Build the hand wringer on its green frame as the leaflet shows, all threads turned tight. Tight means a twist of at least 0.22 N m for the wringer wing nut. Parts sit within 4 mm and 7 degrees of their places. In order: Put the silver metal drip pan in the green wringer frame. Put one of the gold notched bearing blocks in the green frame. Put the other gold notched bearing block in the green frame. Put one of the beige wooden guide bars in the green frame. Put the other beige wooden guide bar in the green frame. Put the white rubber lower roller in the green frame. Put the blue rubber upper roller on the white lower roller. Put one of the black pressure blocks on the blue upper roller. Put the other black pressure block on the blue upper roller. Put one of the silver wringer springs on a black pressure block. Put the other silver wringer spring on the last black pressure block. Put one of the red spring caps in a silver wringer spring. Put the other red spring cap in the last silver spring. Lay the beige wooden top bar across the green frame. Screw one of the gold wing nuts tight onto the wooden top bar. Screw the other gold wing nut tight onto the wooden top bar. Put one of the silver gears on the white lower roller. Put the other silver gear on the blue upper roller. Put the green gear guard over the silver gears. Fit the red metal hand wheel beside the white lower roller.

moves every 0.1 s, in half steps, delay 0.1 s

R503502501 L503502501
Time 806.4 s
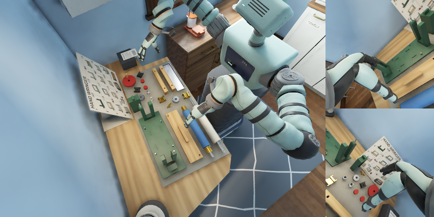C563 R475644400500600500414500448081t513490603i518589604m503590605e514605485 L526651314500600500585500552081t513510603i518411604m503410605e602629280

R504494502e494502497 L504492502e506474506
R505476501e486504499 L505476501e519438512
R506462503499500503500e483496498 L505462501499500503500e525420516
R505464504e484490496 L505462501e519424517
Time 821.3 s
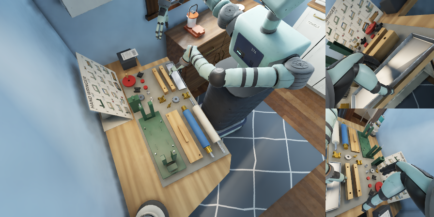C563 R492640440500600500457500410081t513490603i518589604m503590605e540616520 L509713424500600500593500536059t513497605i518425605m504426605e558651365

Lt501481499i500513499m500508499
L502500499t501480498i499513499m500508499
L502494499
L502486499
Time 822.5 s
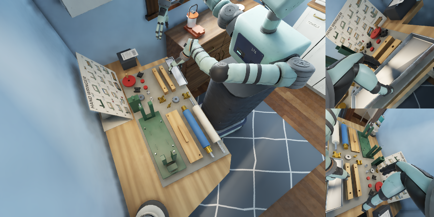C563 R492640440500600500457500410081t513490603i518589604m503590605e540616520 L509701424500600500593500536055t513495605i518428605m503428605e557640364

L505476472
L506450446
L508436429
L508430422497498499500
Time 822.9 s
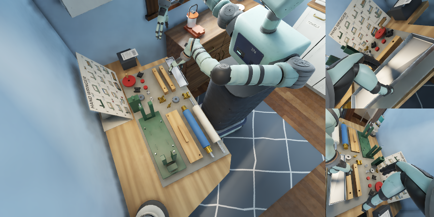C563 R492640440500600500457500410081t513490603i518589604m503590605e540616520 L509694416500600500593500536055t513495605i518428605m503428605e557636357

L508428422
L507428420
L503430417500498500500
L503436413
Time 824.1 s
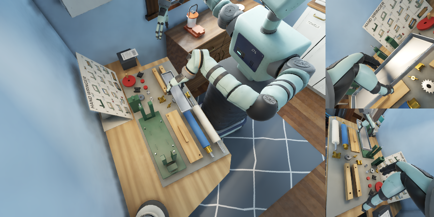C563 R492640440500600500457500410081t513490603i518589604m503590605e541616520 L505661355499600499592501539055t513495605i518428605m503428605e576619309

L466500400
L461500403
L455500406499498503500
L448502410
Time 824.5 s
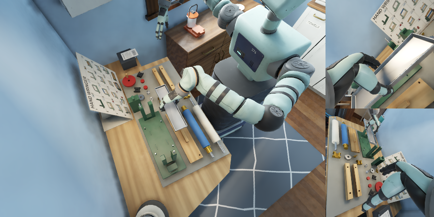C563 R492640440500600500457500410081t513490603i518589604m503590605e541616520 L497661333499600499592501540055t513496604i518428605m503428605e581624301

L440502415
L437506423498498501500
L453522446
L471536470
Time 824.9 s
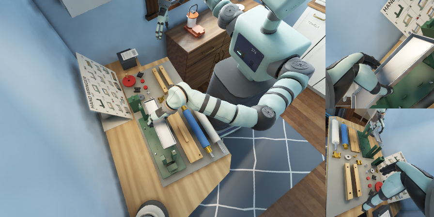C563 R492640440500600500457500410081t513490603i518589604m503590605e541616520 L484662314500600499591501541055t513496604i518428605m503428605e578629304

L488526486
hold
hold
hold
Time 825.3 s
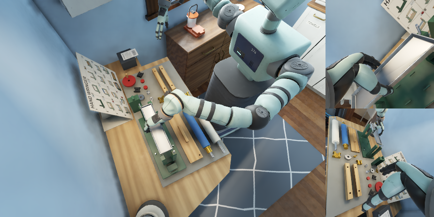C563 R492640440500600500457500410081t513490603i518589604m503590605e541616520 L481667312499600498591502541055t513496604i518428605m503428605e576632305

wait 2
L503502501
hold
L504500502
hold
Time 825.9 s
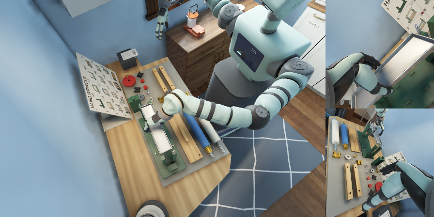C563 R492640440500600500457500410081t513490603i518589604m503590605e541616520 L480667312499600498591502541055t513496604i518428605m503428605e576632306

hold
hold
L503504498
L503510498503498501500
L504512500
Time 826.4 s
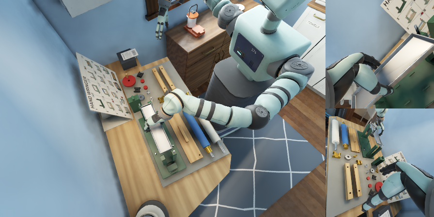C563 R492640440500600500457500410081t513490603i518589604m503590605e541616520 L480667312499600498591502541055t513496604i518428605m503428605e575633306

L504512500
L504512500
L504516500
L503532501502500499500
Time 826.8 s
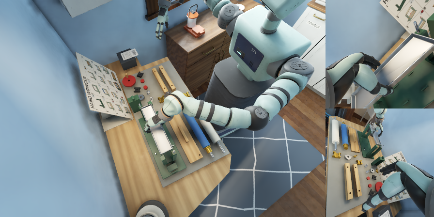C563 R492640440500600500457500410081t513490603i518589604m503590605e541616520 L481670312499600499591502542055t513496604i518428605m503428605e576634305

L502548499
L503560498
L504566500
L504566500
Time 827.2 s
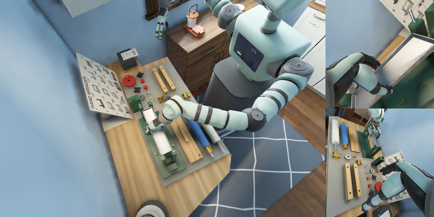C563 R492640440500600500457500410081t513490603i518589604m503590605e541616520 L480680312499600500591501542055t513496604i518428605m503428605e576639305

L503568498
L503568501
L503566501t502480499
L503564498
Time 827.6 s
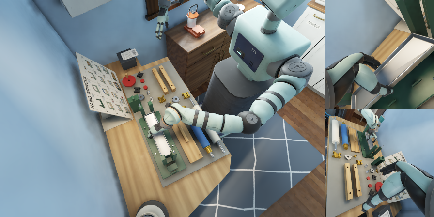C563 R492640440500600500457500410081t513490603i518589604m503590605e541616520 L480695312499600500591501542055t513496604i518428605m503428605e575647306

L504556500
L503532501
L503510501
hold
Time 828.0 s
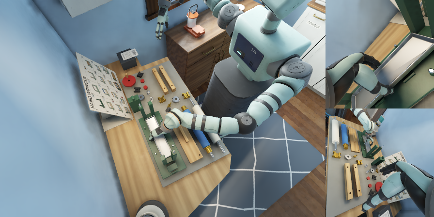C563 R492640440500600500457500410081t513490603i518589604m503590605e541616520 L481706312499600500591501542055t513496605i518428605m503428605e575653308

hold
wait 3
L503498498
hold
hold
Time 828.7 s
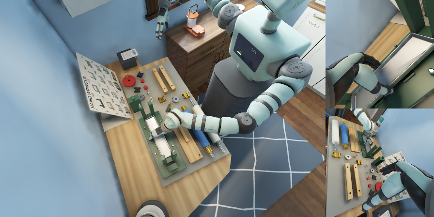C563 R492640440500600500457500410081t513490603i518589604m503590605e541616520 L481706312499600500591501542055t513496605i518428605m503428605e575653308

hold
L502506499499502498500
L502512499
L503514498t500480499
L504514500
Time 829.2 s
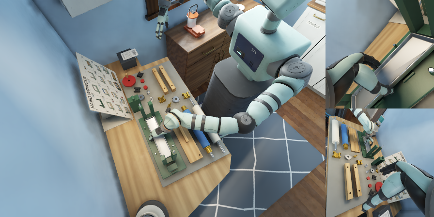C563 R492640440500600500457500410081t513490603i518589604m503590605e541616520 L480707312500600499591500541055t513496605i518428605m503428605e575654308

L504510500
hold
hold
Lt500490500i500506500m500504500
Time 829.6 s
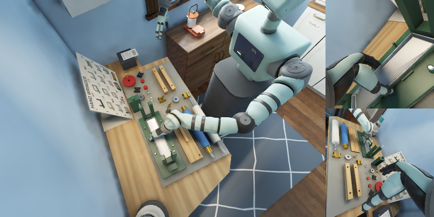C563 R492640440500600500457500410081t513490603i518589604m503590605e541616520 L481709312500600499591500541056t513496605i518428605m503428605e575655309

Lt500501500i500501500m500501500
Li500499500m500499500
Lt500501500i500498500m500498500
Lt500501500i500498500m500497500
Lt500502500i500497500m500497500
L502502499t500504500i500496500m500496500
Lt500503500
Lt500501500i500497500m500497500
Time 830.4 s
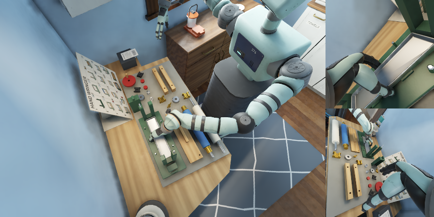C563 R492640440500600500457500410081t513490603i518589604m503590605e541616520 L481709312500600499591500541063t513500605i518424605m503424605e575655309

Lt500499500i500498500
L504488500500502500500
L505466501e500472493
L511456512497508502500e507466484
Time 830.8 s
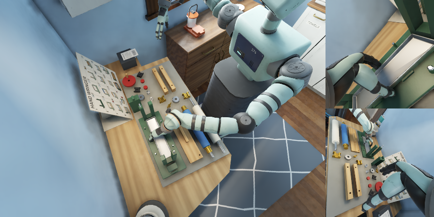C563 R492640440500600500457500410081t513490603i518589604m503590605e541616520 L481707312500600499592500540067t513500605i518421605m503421605e575654308

L524462530491518505500
R504502500 L534474543489526504500
L538482547487530505500
L539486549487532505500t500495500i500506500m500506500
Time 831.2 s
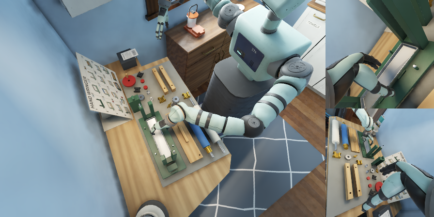C563 R492640440500600500457500410081t513490603i518589604m503590605e541616520 L486699319496600492597506525067t513500605i518421605m503421605e579649303

L539488552487534505500t500490500i500511500m500511500
L539490552487534505500t500489500i500512500m500512500
L539490552487534505500t500490500i500505500m500505500
L539490552487532505500t500497500i500505500m500505500
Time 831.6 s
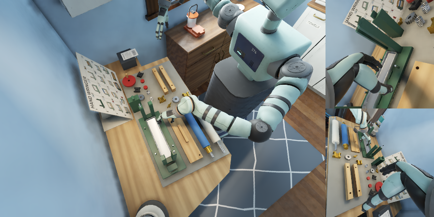C563 R492640440500600500457500410081t513490603i518589604m503590605e541616520 L493696331488598483599512499047t513491605i518432605m503432605e584648298

L539490552487532505500t500497500
L540490551487534505500t500499500i500502500m500502500
L540492551487534505500t500492499i500506499m500503499e507482492
L539496549487532505500t500499500i500501500m500501500
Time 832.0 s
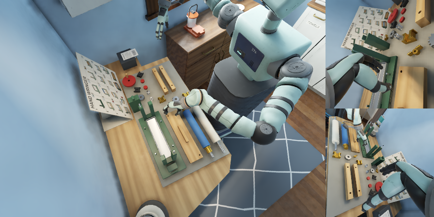C563 R492640440500600500457500410081t513490603i518589604m503590605e541616520 L501693342479595477595515473041t513488605i518435605m503434605e587647295

L538500550487532505500
L539506552487532505500i500497500m500499500
L540510551487532505500
L539510549487534505500i500499500
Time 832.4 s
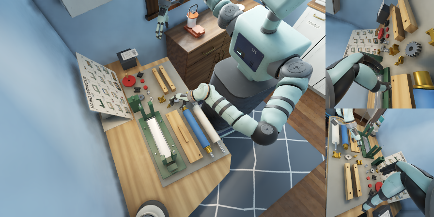C563 R492640440500600500457500410081t513490603i518589604m503590605e541616520 L509693353468591473585515449039t513486605i518435605m503435605e587647295

L539512549487534505500
L539512549487532505500
L539512549487532505500
L539512549487532505500
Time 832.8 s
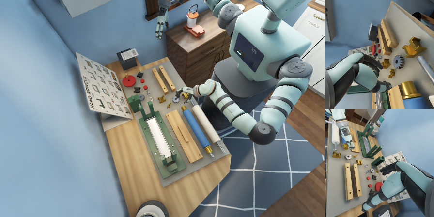C563 R492640440500600500457500410081t513490603i518589604m503590605e541616520 L517695365457586473568511428040t513487605i518435605m503435605e587648296

L539514549487532505500
L538514547486532508500e484490512
L538518547487534505500e483492514
L534528543489530504500e486502515
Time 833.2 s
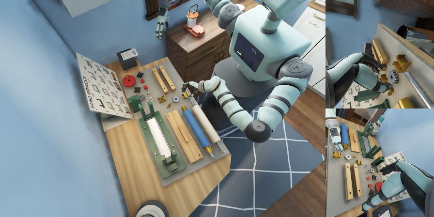C563 R492640440500600500457500410081t513490603i518589604m503590605e541616520 L525698376447581476547505412040t513487605i518435605m503435605e584649298

L529538534491524505500
L519536521495514503500
L509520508498506501500
hold
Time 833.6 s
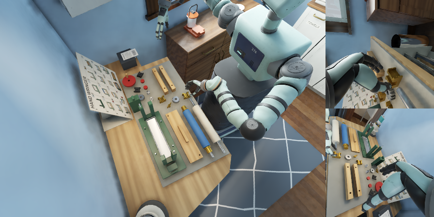C563 R492640440500600500457500410081t513490603i518589604m503590605e541616520 L529705383441578480534501406040t513487605i518435605m503435605e582654301

hold
L502516499499500498500
L501530497
L501530497
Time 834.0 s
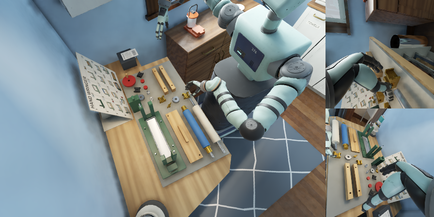C563 R492640440500600500457500410081t513490603i518589604m503590605e541616520 L529707383442579480533500406040t513487605i518435605m503435605e582655301

L502524499
L504514500
hold
L502502499
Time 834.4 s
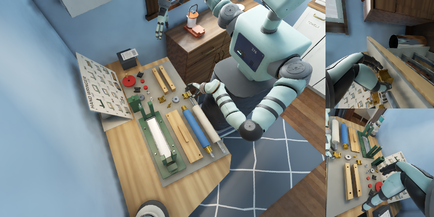C563 R492640440500600500457500410081t513490603i518589604m503590605e541616520 L529711383442579480533500406040t513487605i518435605m503435605e583658302

Lt500496500i500503500m500502500
Lt500494500i500505500m500505500
Li500505500
Lt500498500i500505500m500504500
Lt499501499i500505500m500504500
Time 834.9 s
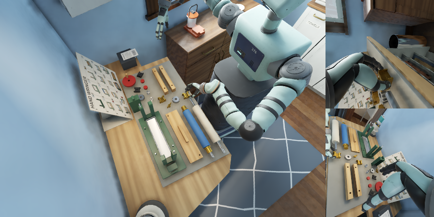C563 R492640440500600500457500410081t513490603i518589604m503590605e541616520 L529711383442579480533500406032t513483605i518439605m503439605e583658302

Lt500495499i500503500m500501500
Lt501483496i500508498m500503499
Lt502473492i499513496m500506498
L502500499t502472491i499516495m500508498
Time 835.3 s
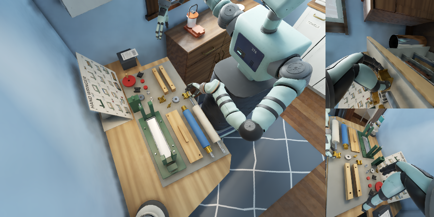C563 R492640440500600500457500410081t513490603i518589604m503590605e541616520 L529711383442579480533500406029t513482604i518441605m503440605e583658302

L502494499t502473491i499518494m500509497
L502486499
L503474501
L504462500
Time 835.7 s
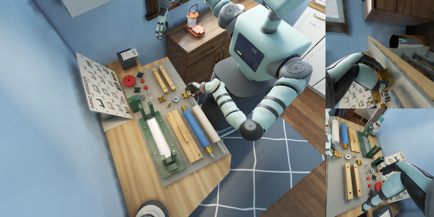C563 R492640440500600500457500410081t513490603i518589604m503590605e541616520 L529708383442579479533500406028t513481604i518441605m503440605e582657302

L502458499
L502462499
L502478499
hold
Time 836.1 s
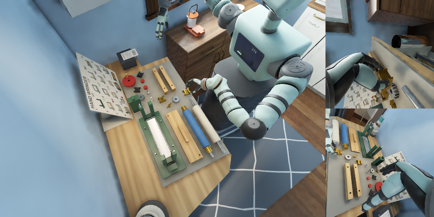C563 R492640440500600500457500410081t513490603i518589604m503590605e541616520 L529700383442579479533500406028t513481604i518441605m503440605e581650301

L503500501
hold
L501496497
L483472487
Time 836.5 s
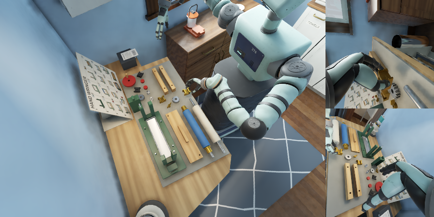C563 R492640440500600500457500410081t513490603i518589604m503590605e541616520 L529699383442579480533500406028t513481604i518441605m503440605e581650301

L466446476
L454430469499498503500
L448422465
L444418463499498503500
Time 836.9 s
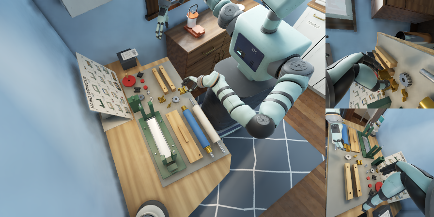C563 R492640440500600500457500410081t513490603i518589604m503590605e541616520 L520687377441578479534500406028t513481604i518441605m503440605e582639299

L444420463499496503500
L440426460
L434432457499498503500
L428442451499496503500
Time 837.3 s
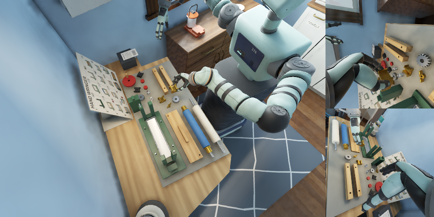C563 R492640440500600500457500410081t513490603i518589604m503590605e541616520 L507670368441578478535500406028t513481604i518441605m503440605e584623299

L423454450499496503500
L419474447498496504500
L415490445498496504500
L414498443
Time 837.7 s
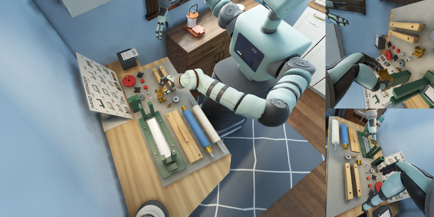C563 R492640440500600500457500410081t513490603i518589604m503590605e541616520 L488661357441577475538499407028t513481604i518441605m503440605e581618303

L418504445498496504500
L439520459e470530529
L467534475499498503500
L489526488
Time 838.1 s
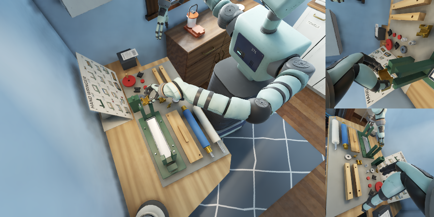C563 R492640440500600500457500410081t513490603i518589604m503590605e541616520 L472663346441576474540499408028t513481604i518441605m503440605e574625309

L501510497
hold
hold
hold
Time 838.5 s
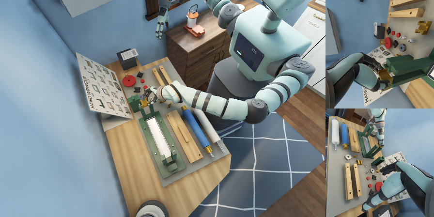C563 R492640440500600500457500410081t513490603i518589604m503590605e541616520 L471665345440575473540499408028t513481604i518441605m503440605e573628309

hold
L504502500
L504502500
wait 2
L505504501
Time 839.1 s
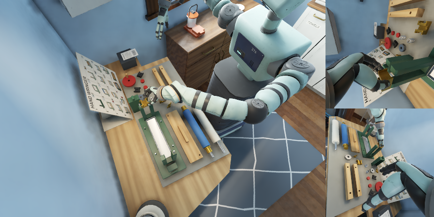C563 R492640440500600500457500410081t513490603i518589604m503590605e541616520 L471665345440576473540499408028t513481604i518441605m503440605e573628309

L505510501499500503500
L504512500
L504510500
L503512501
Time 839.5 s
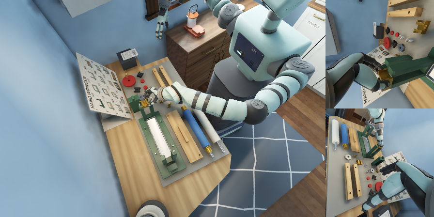C563 R492640440500600500457500410081t513490603i518589604m503590605e541616520 L471667346439575473540499408028t513481604i518441605m503440605e573629309

L503512501
L504512500
L504512500
L504508500
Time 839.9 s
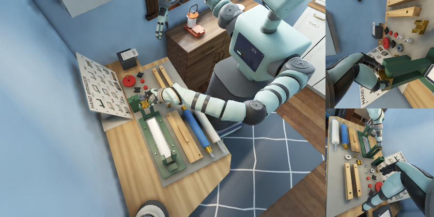C563 R492640440500600500457500410081t513490603i518589604m503590605e541616520 L471670346439575473540499408028t513481604i518441605m503440605e573630309

hold
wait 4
L504498500
hold
hold
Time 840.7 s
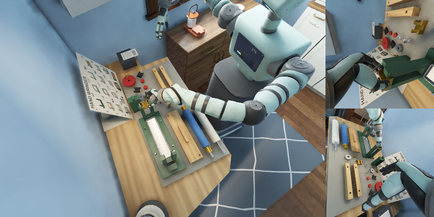C563 R492640440500600500457500410081t513490603i518589604m503590605e541616520 L471671346439575473540499408028t513481604i518441605m503440605e573631309

hold
L504524500t501474492m501509497
L504548500
L503556498
L503558498e494522506
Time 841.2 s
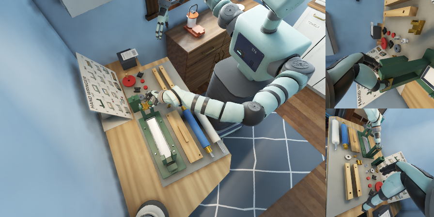C563 R492640440500600500457500410081t513490603i518589604m503590605e541616520 L471676346439575473540499408028t513481604i518441605m504440605e573634309

L504558500
L504556500
L504556500
L504554500
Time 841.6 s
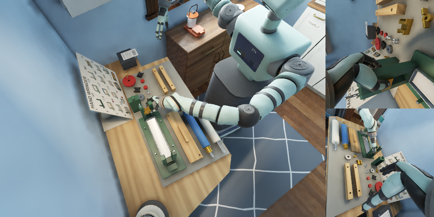C563 R492640440500600500457500410081t513490603i518589604m503590605e541616520 L471689346439575473540499408028t513481605i518441605m504440605e572640310

L504546500
L504534500
L504526500
L504520500
